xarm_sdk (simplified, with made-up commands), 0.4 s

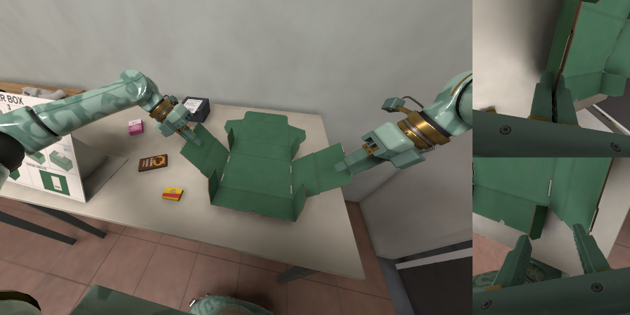R 482 -197 170, 0 43 -90, 37 -84 -40, 49. L 546 223 114, 0 -61 -80, 0 -80 61, 2. Base. Head 12 48. Camera 199 16 466, 65 14 -74, 21 -98 0
right.set_servo_cartesian([481.6, -196.6, 169.8, -155.9, -9.4, 20.0])
right.set_gripper_position(381)
left.set_servo_cartesian([546.0, 223.4, 113.6, 142.7, -0.3, 0.0])
left.set_gripper_position(18)
base.move(0.0, 0.0, 0.0)
head.move(12.0, 48.0)

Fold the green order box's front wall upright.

right.set_servo_cartesian([438.7, -166.3, 174.6, -167.1, -12.4, 36.0])
right.set_gripper_position(466)
left.set_gripper_position(8)
